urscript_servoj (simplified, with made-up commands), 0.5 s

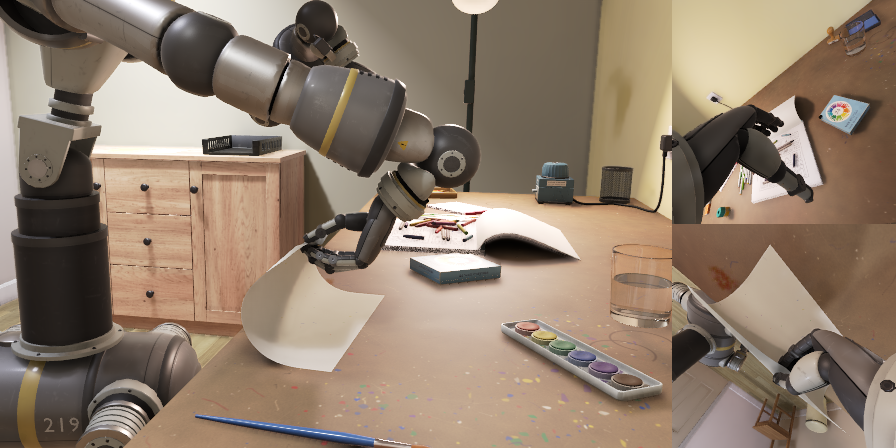R joints 76 42 -80 41 94 -115 13, 488 -382 854, -96 25 -10, 10 -2 -100, 0, tips 13 35 103, 17 46 105, 3 46 105, -11 42 103, -23 43 92. L joints 68 11 -56 105 21 -105 59, 596 -37 985, 0 0 -100, -100 0 0, 81, tips 13 10 103, 18 -89 104, 3 -90 105, -11 -90 102, -24 -88 86. Torso joints 225. Camera 481 -1168 1031, 5 98 -19, 100 -5 1
right: servoj([1.3347, 0.7338, -1.3980, 0.7091, 1.6325, -2.0107, 0.2223])
right: rq_move(255)
right: set_thumb([0.013, 0.035, 0.103])
right: set_index([0.017, 0.046, 0.105])
right: set_middle([0.003, 0.046, 0.105])
right: set_ring([-0.011, 0.042, 0.103])
right: set_little([-0.023, 0.043, 0.092])
left: servoj([1.1897, 0.1851, -0.9696, 1.8319, 0.3635, -1.8348, 1.0383])
left: rq_move(0)
left: set_thumb([0.013, 0.010, 0.103])
left: set_index([0.018, -0.089, 0.104])
left: set_middle([0.003, -0.090, 0.105])
left: set_ring([-0.011, -0.090, 0.102])
left: set_little([-0.024, -0.088, 0.086])
set_torso([0.225])

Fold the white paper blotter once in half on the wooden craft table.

right: servoj([1.3399, 0.7413, -1.4050, 0.7217, 1.5818, -1.7709, 0.2126])
right: set_thumb([0.013, 0.037, 0.102])
right: set_index([0.017, 0.043, 0.104])
left: servoj([1.1910, 0.1855, -0.9686, 1.8336, 0.3643, -1.8366, 1.0380])
